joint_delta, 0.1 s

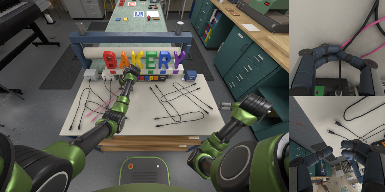R joints 42 7 135 -12 -104 -120, 424 -482 136, 48 12 -87, 10 98 19, 17, tips 0 -17 129, 12 17 131, -12 16 130. L joints -15 35 69 -42 -108 -88, 657 143 0, 2 0 -100, 3 100 0, 0, tips 0 6 129, 12 -3 131, -12 -2 131. Torso joints 545. Base. Head 0 55. Camera 106 -1 720, 57 0 -82, 0 -100 0

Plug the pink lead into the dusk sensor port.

Rt500500499i500500500m500500500 L500500500501500500500t500484487i500513490m500513491
